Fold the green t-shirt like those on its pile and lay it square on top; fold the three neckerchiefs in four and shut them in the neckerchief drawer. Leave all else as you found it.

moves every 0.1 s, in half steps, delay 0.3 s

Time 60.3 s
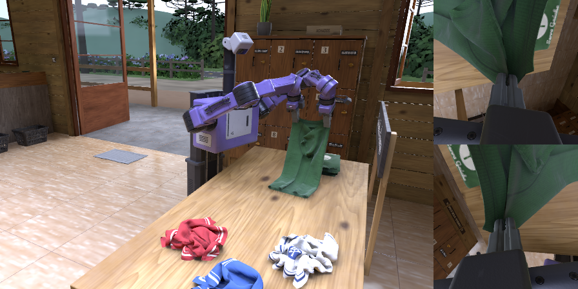C516 R605581632524591534448542425003e531539555 L637581608524591534552458574003e622530673

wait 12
R496520500503500499500 L497520501503498499500
R492540498503498497500 L494540499503498497500
R489556495506498496500e498530471 L492558498505498498500
R489562495506496496500e499536469 L490562498505498498500
R487564494506496496500e499538469 L492564498506496496500
R487564494505496498500e498536471 L491562496
R483558484506498496500e490532465 L484558486504498495500
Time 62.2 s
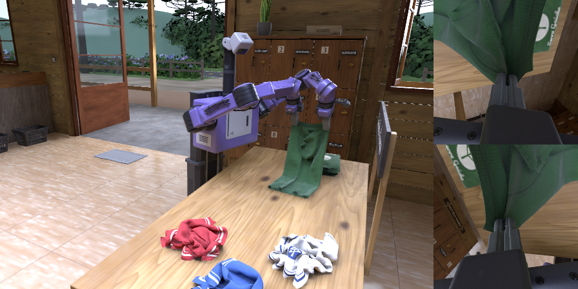C516 R604588631525590536450544426003e531543552 L636588608525590536551456574003e623532671

R478550472506498496500e481532456 L479552473506500496500
R474546461506500496500 L475546462507500494500
R472544456508500497500 L472544456506500496500e496518437
R472542456508500497500 L472544456506500496500e493520438
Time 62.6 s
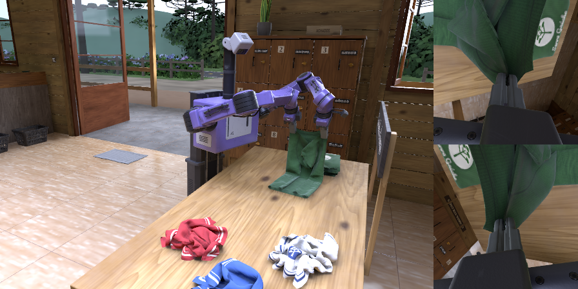C516 R602598630526588540452547426003e529548546 L635597607526588539548453574003e625535666

R474544457506500496500 L474542457506500496500e492520437
R475542460506500496500 L475542458506500496500
R474542457506500496500 L474542457506500496500
R472544456506500496500 L472544456507500494500
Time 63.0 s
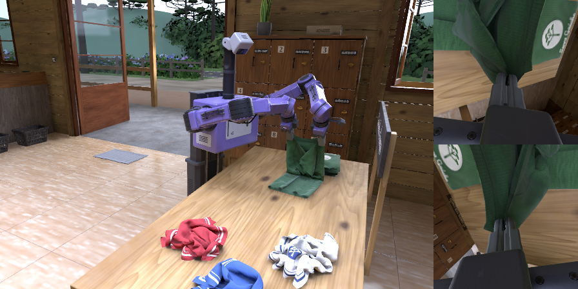C516 R598604624528586543453551428003e525552540 L631604601528586543547449572003e624537659

R472544456506500496500e456540458 L472544456507500494500
R474544457507500494500e453546459 L474544457507500494500
R474542457509500495500 L474542457506500496500
R474544457509500495500 L474544457506500496500
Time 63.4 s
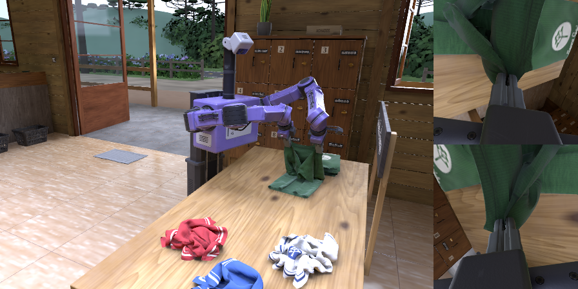C516 R594611617530584546454555430003e519557532 L627611594530584546546445570003e621540648

R472546456508500497500 L473546454507500494500
R471550454506500496500 L473548454507500494500
R471550454507500494500 L471550454507502494500
R471550454507500494500e436554471 L471550454507502494500
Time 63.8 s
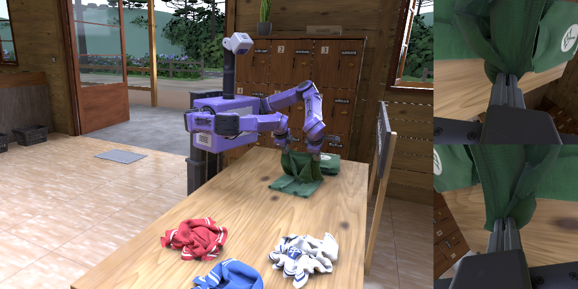C516 R589619609533580550456560433003e509566525 L622619586532580550544441567003e616546635

R473548454509500495500e436554477 L471550454507502494500e460554440
R473550454509500495500 L473548453507500494500
R473550454509500495500 L471550454507500494500
R471550454509500495500 L473548454507500494500
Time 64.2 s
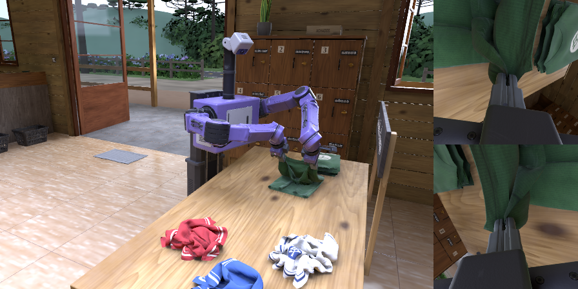C516 R585626603535578552457563435003e502571521 L618626580534577553543437565003e611551627

R471548454507500494500 L473548454507500494500
R475542460 L475542460
R478538466 L476538465
R481534469 L481532469
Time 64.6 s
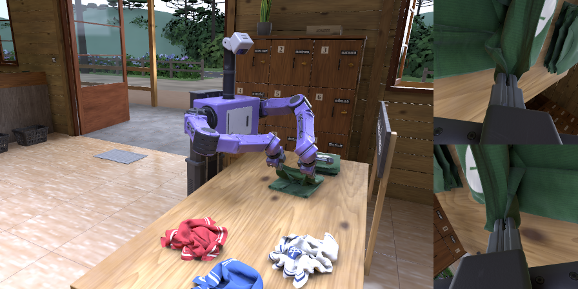C516 R580635594537573557460568439003e489580518 L613635571537573557540432561003e600563616

R482532472 L482532472
R482530472e469522501 L482530472
R483528475e469522501 L481530474
R487520481e479516502 L487520481
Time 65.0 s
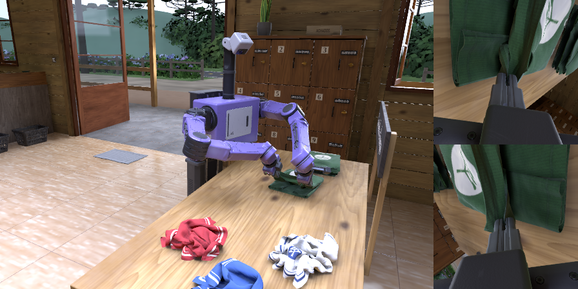C516 R577640589538572558461569439003e484583518 L609640566538572558539431560003e594570612

R493512490e491504500
L499504497
hold
hold
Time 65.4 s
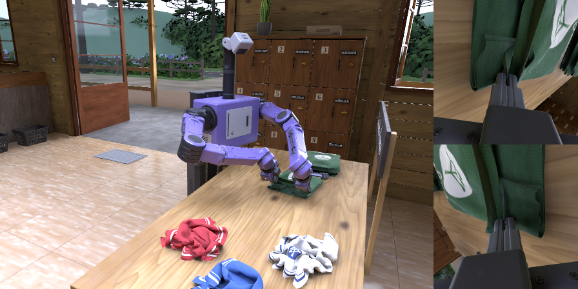C516 R574645585538572558461569439003e479586518 L606645562538572558539431560003e587577609

hold
hold
hold
R500496500500500500515 L502496501499500502515
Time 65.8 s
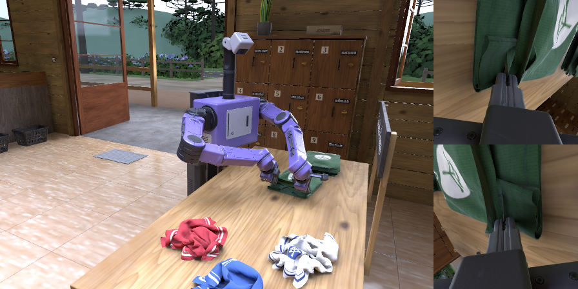C516 R574646584538572557460569439003e479585518 L606645561538572558539431561003e587578609

R500492500497500503533 L500492500497500503533
R499486497493500506500 L499484497491500505500
R496480494488500508508 L494480493488500508507
R492476488485500509500 L492476488485500509500
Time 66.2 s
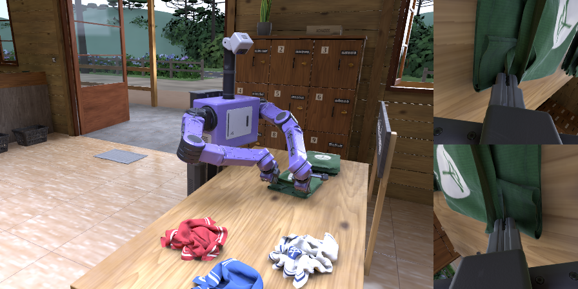C516 R574645584538573557460569439033e479585518 L606645561537573558540431561033e587577609

R488474483482500510503 L488476483484500510504
R487476481482500511500 L488474479482500511500
R487476481481500513500 L487474481481500513500
R490472484477500516500 L491472485477500516500e546464525
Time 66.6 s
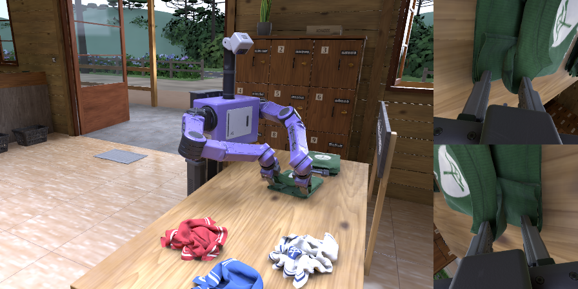C516 R573642583535577553458563435043e480582518 L605642560535577553542437565044e590573610

R493468490474500519503 L495468491472500518503
R498464495469500519500e549444507 L498464495469500519500
R499464497468500521500e558442513 L499462497467500520500
R499462497466500522500e562436518 L496462498468500521500
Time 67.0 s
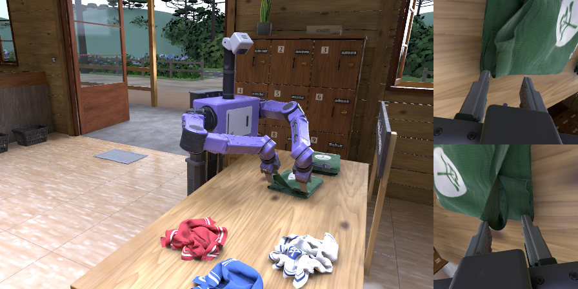C516 R571638580529585544453553429046e482575518 L603638557529585544547448571047e595567612

R497462497466500522504e562434522 L496462498468500523503
R497460497466500522500 L497460497468500523500
R497464497469500519500 L497462497468500521500
R499472497478500514500 L497472497478500514500
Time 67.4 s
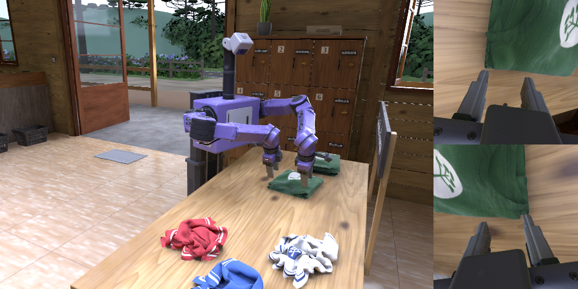C516 R571631579517595526448531421050e493563520 L603631557517595526552469580050e608558622

L498484499488500508500
R498494499
hold
hold
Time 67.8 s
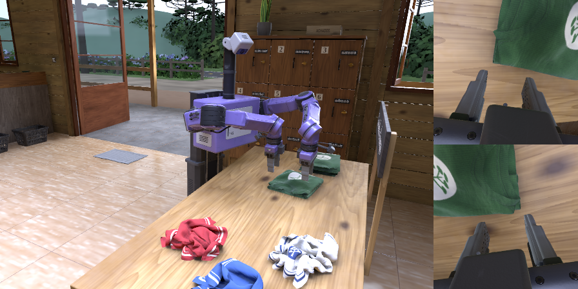C516 R570626579508599512445515417050e500555523 L603626556508599512554485583050e615555630

hold
hold
R504518506495500502500 L504516506495500502500
R508534510490500507496 L506534511491502505497
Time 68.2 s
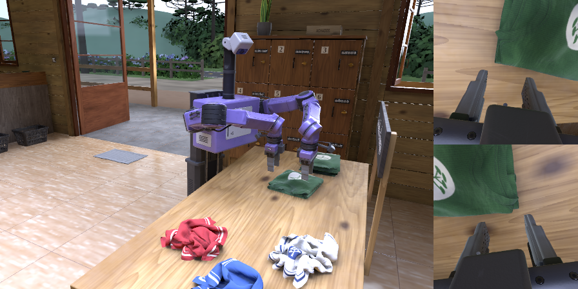C516 R570626579508599512445514417050e500554524 L603626556508599512554486583050e616555630

R512548517488502508500e554506521 L509548519488502508500
R515552520487502509500e558510522 L511554523487502509500
R513554519487502509500 L510554522486502511500
R511554518487502509500 L508554521487502509500
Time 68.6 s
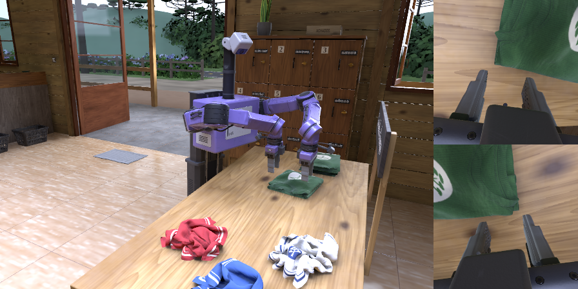C516 R571629580506599509445511417046e502554525 L603629557507599509555489583050e617556631

R510554516485502509500 L506554520487504509495
R510552516486502507497 L507552519487502509500e531538538
R509544513 L506544516490502507500
R505534509 L505534509
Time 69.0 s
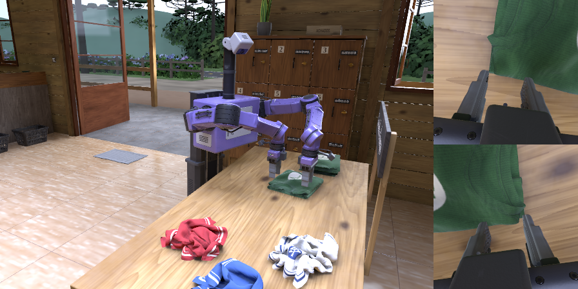C516 R573638583501600502444502417046e512556529 L605638560501600502556498583044e623560637

R501526503e510518502 L501526503
R498522499e506518501 L498522499
R498522499500500500500e506518501 L498522499
R500520500e504514500 L500520500
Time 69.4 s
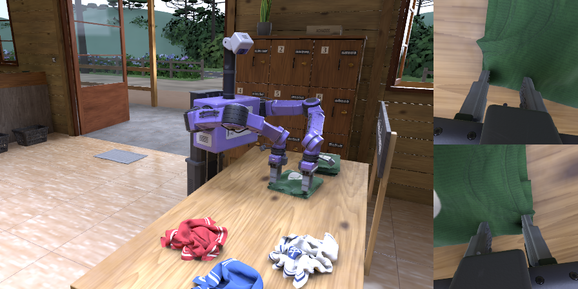C516 R575645585498600496443496418043e520557533 L606645563498600496557504582044e627565642

R501522503e506514501 L502522501
R500520500e507512503 L500520500
R500514500e505510503 L500516500
hold
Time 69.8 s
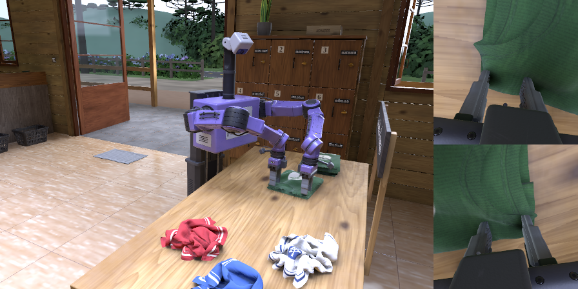C516 R574649585498600496443496418043e521560533 L606649563498600497557504582044e627568642

hold
L500504500
hold
hold
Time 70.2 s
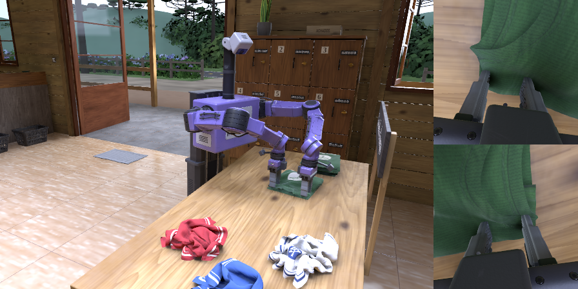C516 R574650585498600496443496418043e521561533 L606650563498600497557504582044e627569641

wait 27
R500504500499500502496 L502504501499500502495
R502504501499500502490 L502504501499500502490
R502504501 L502504501
R502504501500500500492 L502504501500500500490
R501504503 L501504503500500500490
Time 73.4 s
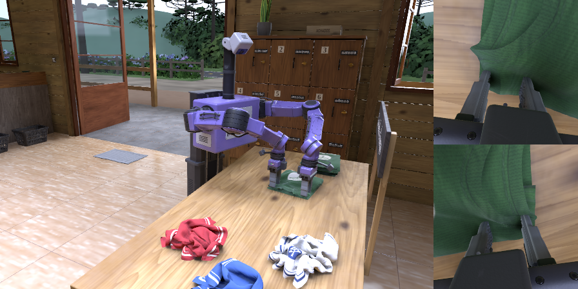C516 R574650585498600497443496418040e521561533 L606650563498600497557504582039e627569641

R501504503500500500495 L503504503500500500497
hold
R502504501499500502493 L503504503500500500493
R501504503
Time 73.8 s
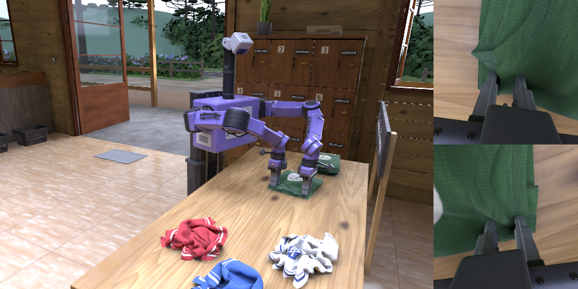C516 R575650585498600496443496418022e522561533 L606650563498600497557504582022e627568642

R503504503499500502494 L503504503500500500494
hold
L503504503
R501504503
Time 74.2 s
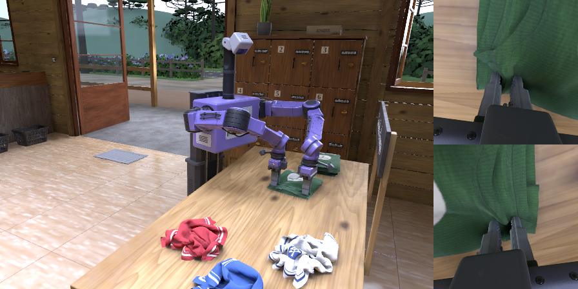C516 R575650586498600496443496418013e522561534 L606650564498600496557504582012e628568642

R501504503502500501494 L503504503500500500494
R501504503502500501494 L503504503500500500494
hold
R502504501500500500500
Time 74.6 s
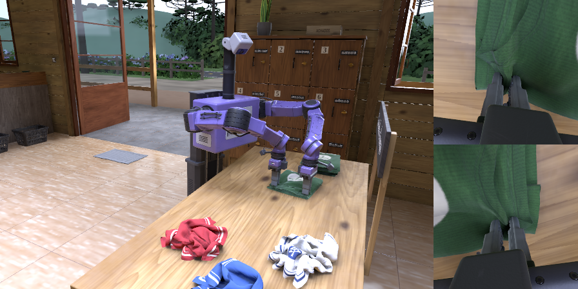C516 R575650586498600496443495418007e523561534 L606650564498600496557504582007e628568643

hold
hold
hold
hold
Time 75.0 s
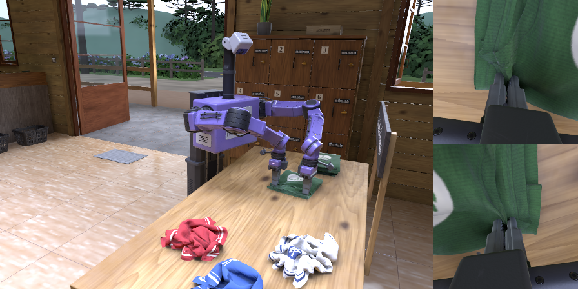C516 R575650586498600496443495418007e523561534 L606650564498600496557504582007e628568643

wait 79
R495502496 L502502496
R493500492503500499512 L499500493502500501510
R489500486 L496500489
R488502483503500499522 L493500486503500499513
R488502483 L490500484
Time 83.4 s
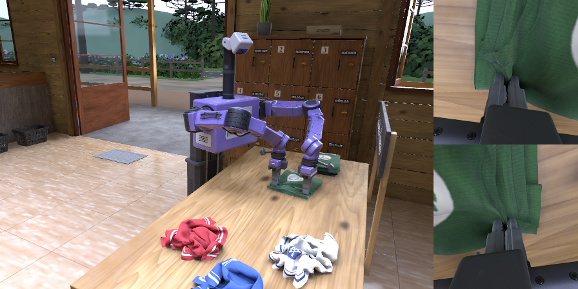C516 R575650586498600496443496418009e522561534 L607650564498600496557504582015e628568643

R488502483503500499513 L490500484501500498513
R488500483e479506484 L490500484501500498500
R488502483503500499514 L490502484503500499512
R488502483503500499500 L490502484503500497500
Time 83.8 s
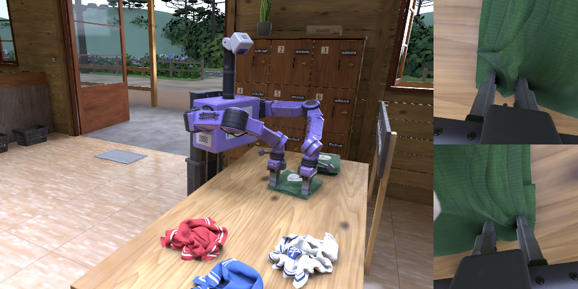C516 R573650584499600498443497418044e519561532 L605650562498600497557503582041e626568640

R490502484503500497510 L491502487505500498509
R492504490507500494500 L493504490507500494500
R496504494510500493500 L498504495510500493500
R499504497509500495500
